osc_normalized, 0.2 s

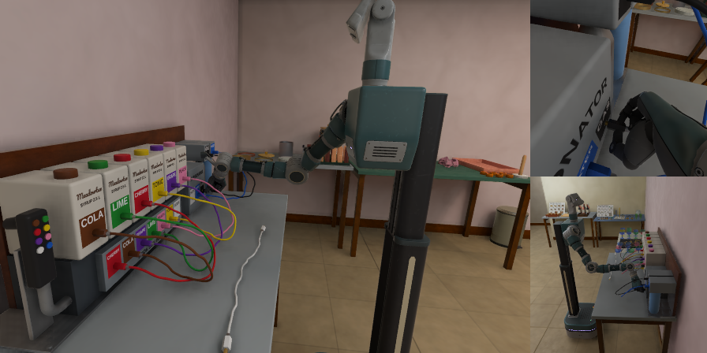R 684 -400 876, 50 10 -86, -3 -99 -14, 3, tips 17 34 105, 19 59 108, 6 45 63, -10 43 56, -22 41 51. Base. Camera 265 897 1290, 10 -97 -23, -99 -11 3

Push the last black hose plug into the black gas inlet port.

[0.003, 0.003, 0.002, 0.001, -0.025, -0.003, 1.00, 0.000, 0.000, 0.000, 0.001, -0.006, 0.000, 0.000, 0.000, 0.000, 0.000, 0.000, 0.000, 0.000, 0.000, 0.000, 0.000, 0.000, 0.000]
